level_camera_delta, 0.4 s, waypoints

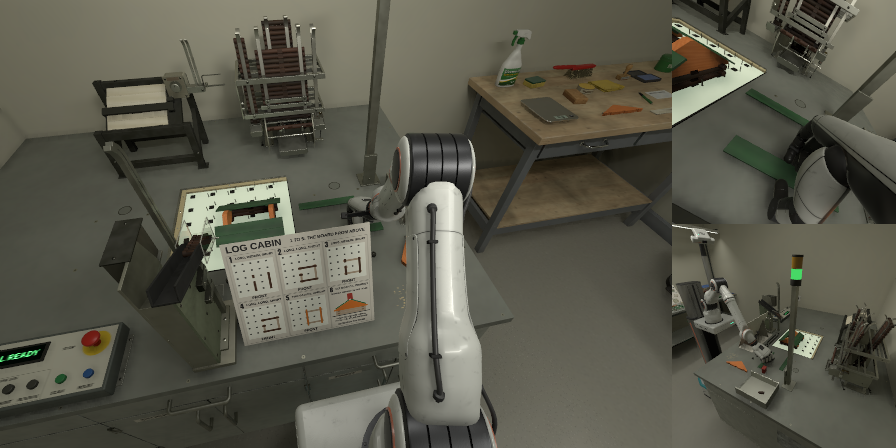R 60 843 742, -14 99 -3, -20 1 98, 16, tips 24 39 154, 25 91 155, 9 62 101, -14 57 90, -30 57 81. Base. Head -12 47. Camera 1642, 0 73 68, 100 0 0

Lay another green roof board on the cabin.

R500490500500500500485t501506499i500496499m500500493r500501494l501502495 B500500500 E501500
